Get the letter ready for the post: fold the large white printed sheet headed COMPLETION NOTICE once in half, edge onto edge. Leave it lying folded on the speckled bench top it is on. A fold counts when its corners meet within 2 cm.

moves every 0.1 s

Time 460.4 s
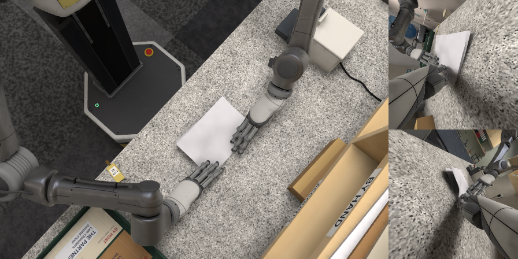C577 R493738258531594485553496585037t531607598i529655604m505666610r481656605e385680270 L547733308535586462584490553040t530396601i529345605m505334610r481344605e560635407

hold
hold
hold
Rt499496504
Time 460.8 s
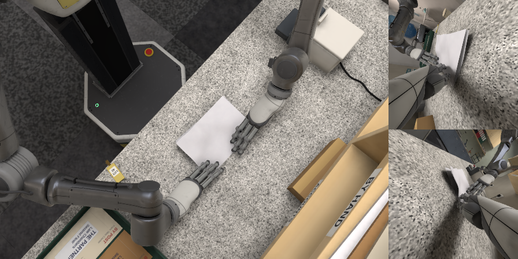C577 R493738258531594485553496585037t531607599i529655604m505666610r481656605e385680270 L547733308535586462584489553040t530396601i529345604m505334610r481344605e560635407

Rt499496505
Rt499495506
Li502503504
Rt499495506
Rt498494507i500500501
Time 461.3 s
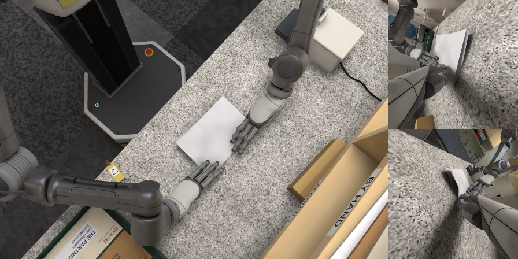C577 R493737258531594485553496585038t531606599i530655605m505666610r481656605e385680270 L547733308535586462584489553040t530396601i529345604m505334610r481344605e560635407

hold
Ri499500500
Rt498493507
hold
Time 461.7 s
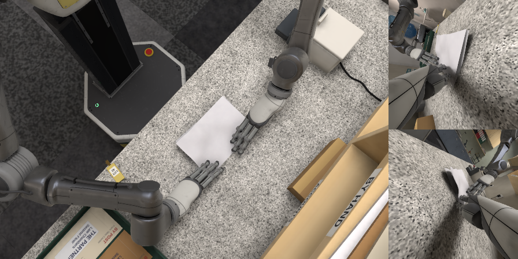C577 R493737258531594486553496585039t531605600i529654606m505666610r481656605e385680270 L547733308535586462584489553040t530396601i529345604m505334610r481344605e560635407

Rt498493507i500499499
Ri500499499
Rt499495506i500500499 L500499501
Rt499495506i501500498 L500494501
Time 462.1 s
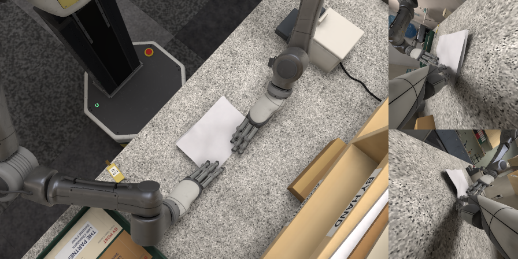C577 R493737258531594486553495585040t530604601i528653607m505666610r481656605e385680270 L547733308535586462584489553039t530396601i529346605m505334610r481344605e560635407

Ri501500497 L500489500
Ri501501495 L499488500i500500501
Rt499495506i501504491 L499490500500500500500i499498498
Rt499495506i501504496 L499495502502501503500
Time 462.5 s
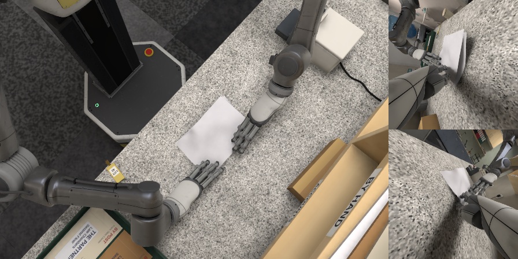C577 R493737258531594486553496585040t530604600i529656600m505666610r481656605e385680270 L547729308535586462584489553039t530396601i530346606m505334610r481344605e561630407

L499497505504502506500i499499498
Rt499496506 L497500510505502509500
Ri499497504 L495502515506503511500
L494504518507503512500
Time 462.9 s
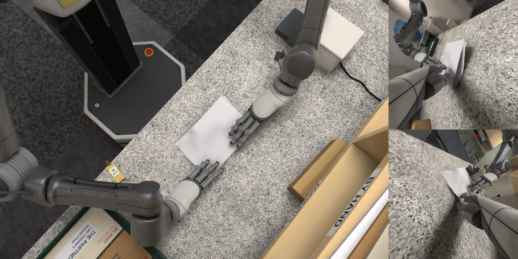C577 R493737258531594486553496585039t531605600i529656603m505666610r481656605e385680270 L545729313521592468587497549039t530396601i529346605m505334610r481343605e561631408

L496505517507503511500
L497506511506503509500
L498506505505502506500
L499507502503501503500
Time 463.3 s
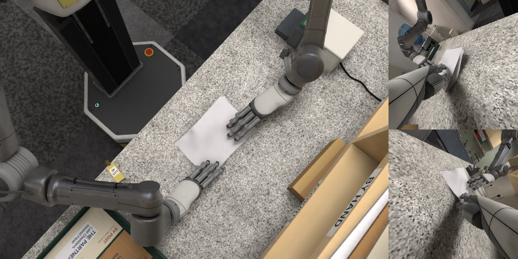C577 R493737258531594486553496585039t531605600i529655604m505666610r481656605e385680270 L543732317509596475589503546040t530396601i529345605m505334610r481344605e561633408

Rt499494506 L499508501
L499508501
L500508501
L500506501
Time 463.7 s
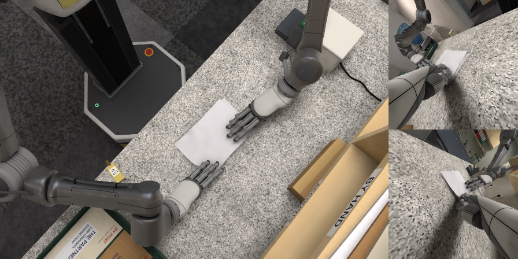C577 R493737258531594485553496585040t531605600i529655604m505666610r481656605e385680270 L543736317509597476589503545040t530396601i529345605m505334610r481344605e560636407

Rt499496505 L500504501
L499502501
Rt499497504
Rt499498503
Rt500498502
R500499501
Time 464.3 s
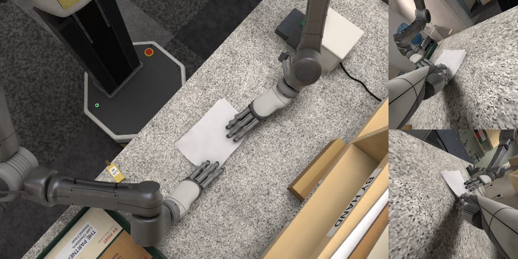C577 R493738258531594485553496585039t531605599i529655604m505666610r481656605e385680270 L543737317509597475589503545040t530396601i529345604m505334610r481344605e560637407

R500494501t500499502
R500489501t500500501
R499487501t500501500
R499489501
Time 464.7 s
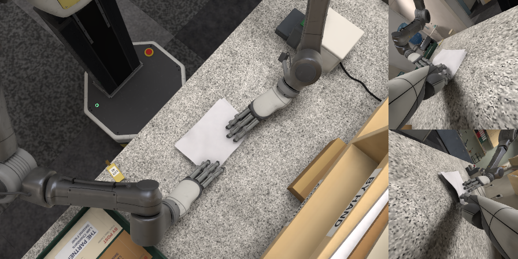C577 R493734258530594485553497585040t530604601i529655604m505666610r481656605e385679269 L543737317509597475589503545040t530396601i529345604m505334610r481344605e560637407

R499492501
R501494501
R504497503
R508498507501499501500
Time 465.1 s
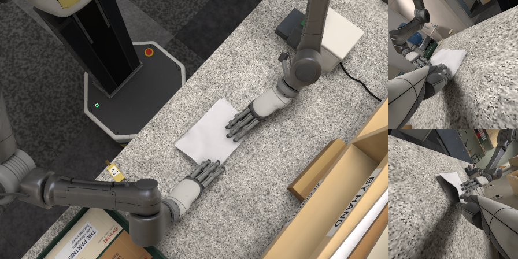C577 R494732258530594485553497585039t530605601i529655604m505666610r481656605e385678268 L543737317509597475589503545040t530396601i529345604m505334610r481344605e560637407

R513499512
R518499516501499501500
R519499518
R518499516500500501500
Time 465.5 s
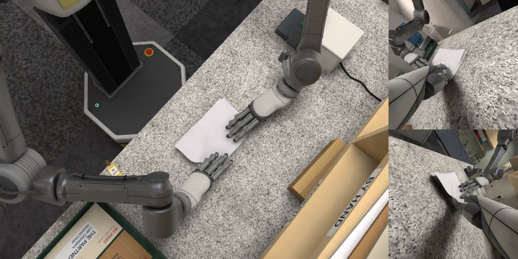C577 R501732264529595486552496585039t530605601i529655604m505666610r481656605e391679269 L543737317509597475589503545039t530395601i529345604m505334610r481344605e560637407

R515499513501500501500
R510501509501499501500
R505502505
R501504502
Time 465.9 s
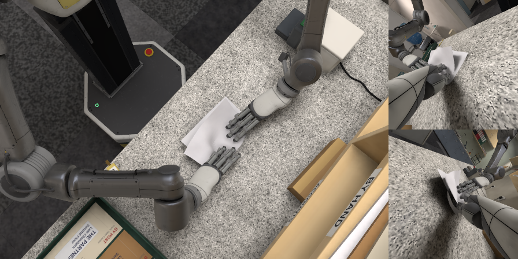C577 R505733268528595488551496586039t530605601i529655604m505666610r481656605e396680270 L543737318509597475589503545039t530395601i529345604m505334610r481344605e560637407

R499507501
R499509501
R499509501t500498501 L500500500
R500507501t499497503
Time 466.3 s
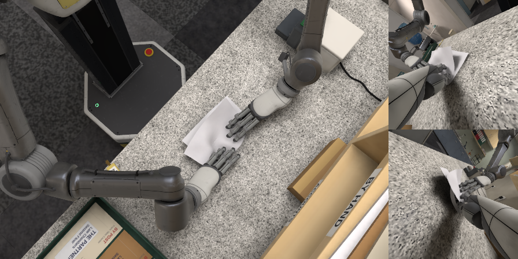C577 R505735267528595488551495586037t531607598i529655604m505666610r481656605e397681271 L543737318509597475589503545039t530395601i529345604m505334610r481344605e560637407

hold
Rt499495506
R499503502t498495507
Rt498494508
Rt498493508
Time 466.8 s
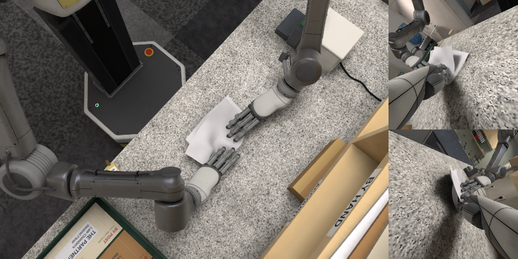C577 R505736268528595489551495586037t531607598i529655604m505666610r481656605e397681271 L543737317509596475589503545039t530395601i529345604m505334610r481344605e560637407

Rt498493509
hold
Rt498492509
R499502499t498492509
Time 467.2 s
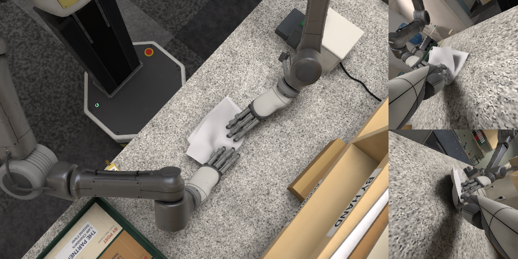C577 R505736268529595489551495586038t531606598i529655604m505666610r481656605e397681271 L543737317509596475589503545039t530395601i529345604m505334610r481344605e560637407

R497500498t498492510
R496498497 Lt500501501
R495496495t498492509
R494496494
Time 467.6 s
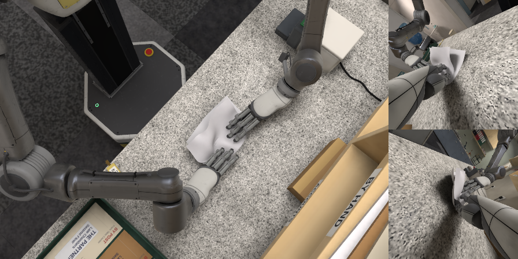C577 R504734266528595488551496586044t529600606i529655604m505666610r481656605e396680270 L543737317509597475589503545040t530396601i529345604m505334610r481344605e560637407

R494496494t499496504 L499499501500500500500m501500500
R493495493t500502499
R492495492t501505496
R491496491t502506494
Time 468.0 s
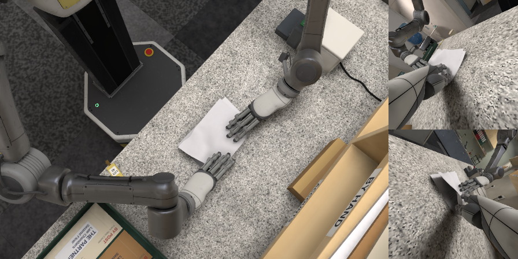C577 R501733263528595488551496586043t530601605i529655604m505666610r481656605e393679269 L543737317509597475589504545040t530396602i529345605m505334610r481344605e560637407

R490496490 Lt500499500
R490496489
R491496489t500501499
R491495489
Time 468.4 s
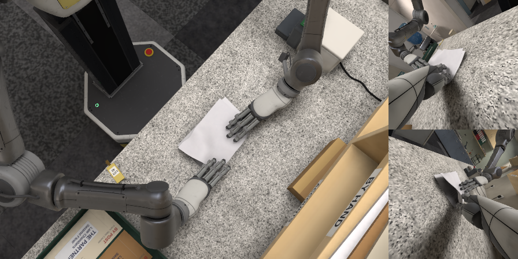C577 R497732258528595488551496586040t530604602i529655604m505666610r481656605e391677267 L543737317509597475589504545039t530395601i529345605m505334610r481344605e560637407

R491493489
R492492490
R492491490
R492489490
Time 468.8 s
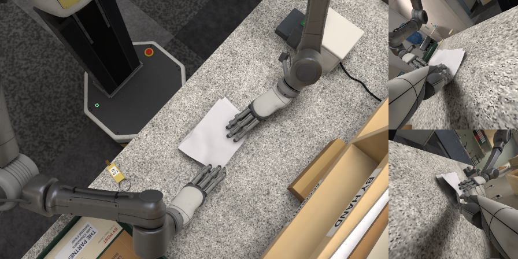C577 R494728253528595488551496586040t530605601i529655604m505666610r481656605e388675265 L543737317509597475589504545039t530395601i529345605m505334610r481344605e560637407

R493487490
R495490493
hold
hold
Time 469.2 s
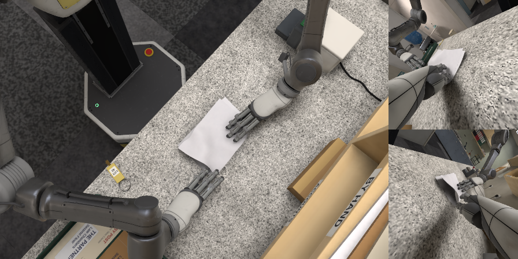C577 R493726250528595488551496586040t530604601i529655604m505666610r481656605e387672264 L543737317509597475589504545039t530395601i529345605m505334610r481344605e560637407

R500499500
hold
R500498501
R500492503
